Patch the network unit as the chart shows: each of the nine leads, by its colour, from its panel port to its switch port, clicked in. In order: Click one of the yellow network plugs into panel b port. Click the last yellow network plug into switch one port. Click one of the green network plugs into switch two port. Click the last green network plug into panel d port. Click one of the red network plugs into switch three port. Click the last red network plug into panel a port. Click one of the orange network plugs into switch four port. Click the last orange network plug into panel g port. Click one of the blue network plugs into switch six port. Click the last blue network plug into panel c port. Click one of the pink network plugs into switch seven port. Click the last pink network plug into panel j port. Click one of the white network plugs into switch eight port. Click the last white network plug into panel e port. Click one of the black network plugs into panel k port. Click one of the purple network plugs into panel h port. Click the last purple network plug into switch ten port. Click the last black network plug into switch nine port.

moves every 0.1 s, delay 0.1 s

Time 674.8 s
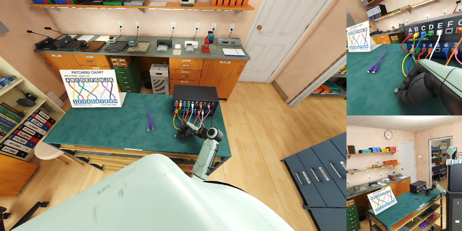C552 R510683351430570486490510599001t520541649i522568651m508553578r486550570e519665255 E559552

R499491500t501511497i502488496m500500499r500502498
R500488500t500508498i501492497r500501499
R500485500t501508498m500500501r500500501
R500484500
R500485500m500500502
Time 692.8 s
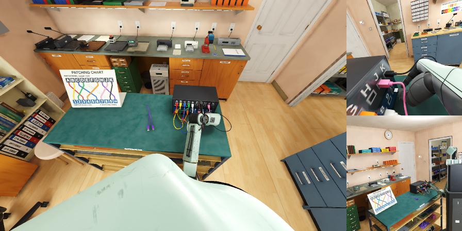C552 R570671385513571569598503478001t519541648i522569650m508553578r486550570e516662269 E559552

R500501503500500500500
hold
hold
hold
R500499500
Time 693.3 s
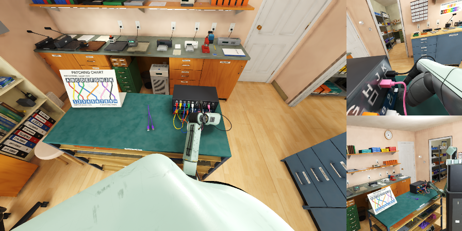C552 R570671386513571569597503478001t519541648i522569650m508554578r486550570e516662270 E559552

hold
R500499500
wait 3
R500500501
R500500502
R501500503
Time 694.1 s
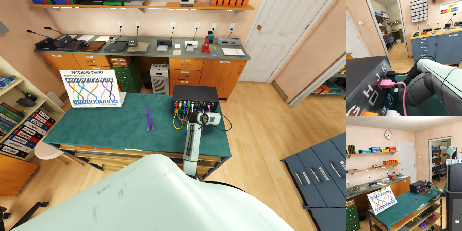C552 R570671386513571569597503478001t519541648i522569650m508553578r486550570e516662271 E559552

hold
R500499502
R500500502t501508499i501492498
R500500502t501509498i501491497m500500499r500501499
Rt502510498i502490497m500500498r500501498
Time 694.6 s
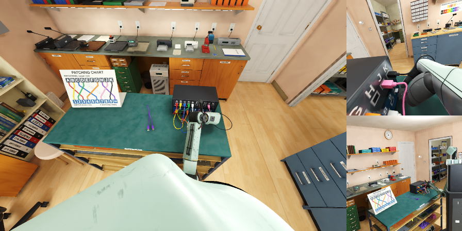C552 R570671387513571569597503478001t519541648i522569650m508553578r486550570e516662272 E559552

Rt502511497i502488496
Rt502512496i502487496
Rt503513496
Rt502513496m500501499
hold
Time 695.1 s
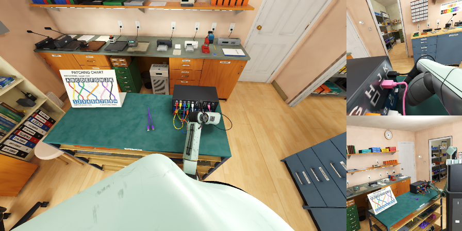C552 R570671387513571569597503478000t518542648i522569650m508554577r486551568e516662272 E559552

R500501502i502486495r500500499
R500502503
R500502503
hold
hold
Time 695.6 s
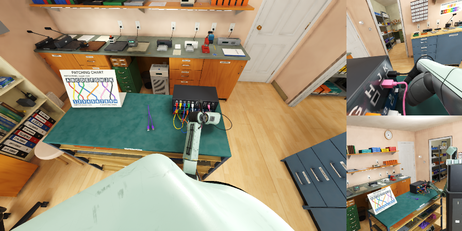C552 R570671387513571569597503478001t518542648i521569650m508555576r486551567e517662272 E559552

R500502504
hold
hold
hold
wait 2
R500501502500500503500
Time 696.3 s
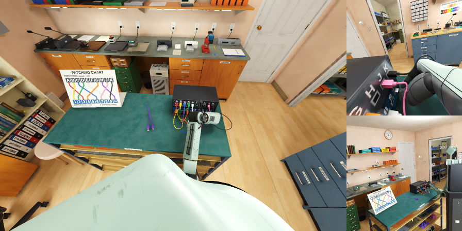C552 R570671387513571569597503478001t517542648i521569650m508555576r486551567e517662272 E559552

R500501502500500505500
R500501502500500506500
R500501502501500507500
R501501503500500505500
hold
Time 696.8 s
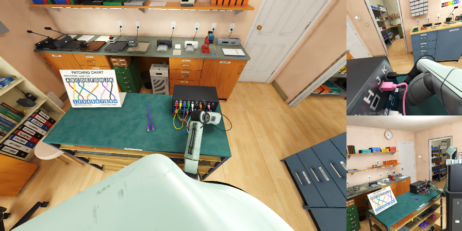C552 R570671387507571570597512477001t517542648i521569650m508555576r486551567e518661273 E559552

R499501503500499500500
R499501503500499498500
hold
R499501503500500500500
hold
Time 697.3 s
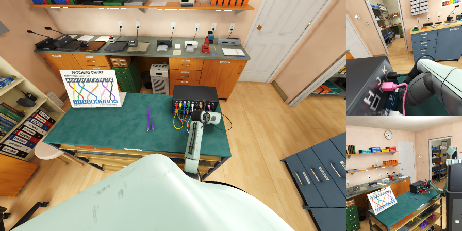C552 R570671387507571570597511478001t517542648i521569650m508555576r486551567e518661273 E559552

hold
hold
R500501503500500502500
R500501503500500503500
R499501504500499499500
R499500504499499496500
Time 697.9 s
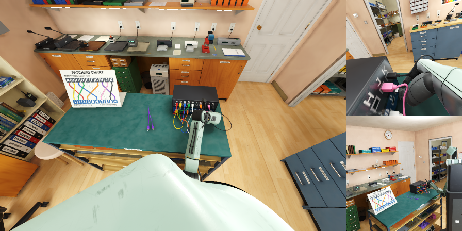C552 R570671387506571570596513477001t517542648i521569650m508555576r486551567e518661274 E559552

R499501504500500500500
R500501503500500504500
R500501503500500501500
R499501504500500496500
R499501503500499498500
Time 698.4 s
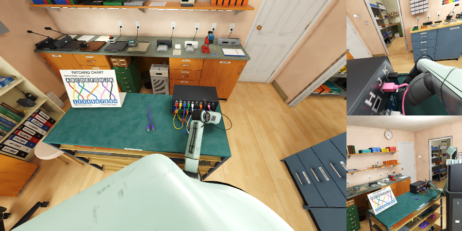C552 R570671388508571570597512477001t517542648i521569650m508555576r486551567e518661274 E559552

R499501503500499503500
hold
R500501503500500500500
hold
hold
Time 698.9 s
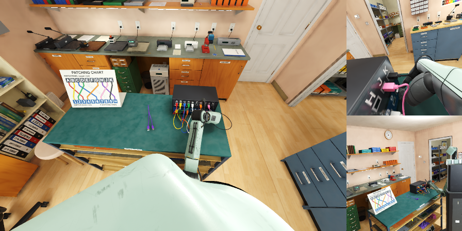C552 R570671388507571570597512478001t517542648i521569650m508555576r486551567e518661274 E559552

hold
hold
R499501503499500501500
R499501503499500502500
R499501504500499500500
R499501504500499497500
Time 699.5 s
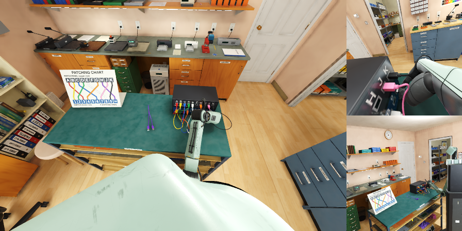C552 R570671388507572569596513477001t517542648i521569650m508555576r486551567e518661274 E559552

R500501503500500499500
R500502504500500503500
R500502504500500501500
R499502504500499497500
R499502504500499499500
